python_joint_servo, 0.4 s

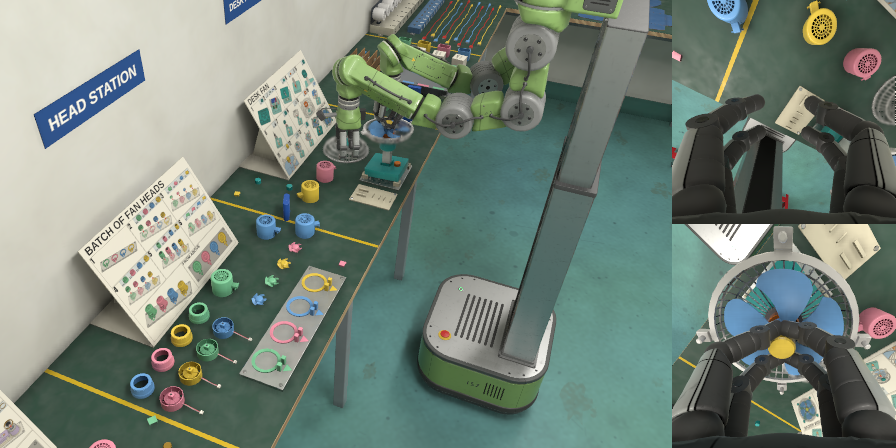R joints -23 6 29 80 112 156 89, 479 -33 189, -2 -3 -100, 68 73 -3, 0, tips 19 -7 143, 18 2 143, -18 5 146, -18 -5 146. L joints 2 -5 61 54 125 142 -117, 526 215 219, 0 0 -100, 50 -87 0, 39, tips 18 28 146, 18 -27 147, -18 -28 146, -18 28 147. Torso joints 828. Base. Camera 3 1636 1197, 28 -72 -64, -92 -38 3
right.servo_j([-0.403, 0.102, 0.501, 1.391, 1.956, 2.718, 1.548])
right.gripper.move(0.000)
right.move_thumb(0.019, -0.007, 0.143)
right.move_index(0.018, 0.002, 0.143)
right.move_middle(-0.018, 0.005, 0.146)
right.move_ring(-0.018, -0.005, 0.146)
left.servo_j([0.039, -0.088, 1.060, 0.945, 2.179, 2.473, -2.049])
left.gripper.move(0.039)
left.move_thumb(0.018, 0.028, 0.146)
left.move_index(0.018, -0.027, 0.147)
left.move_middle(-0.018, -0.028, 0.146)
left.move_ring(-0.018, 0.028, 0.147)
torso.move(0.828)
base.move(0.000, 0.000, 0.000)

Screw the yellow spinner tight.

right.servo_j([-0.442, 0.087, 0.494, 1.414, 1.925, 2.698, 1.584])
right.move_thumb(0.019, 0.022, 0.122)
right.move_index(0.018, -0.038, 0.108)
right.move_middle(-0.018, -0.042, 0.102)
right.move_ring(-0.018, 0.041, 0.103)
left.servo_j([0.038, -0.089, 1.061, 0.946, 2.178, 2.473, -2.048])
left.move_thumb(0.018, 0.027, 0.147)
left.move_ring(-0.018, 0.028, 0.146)
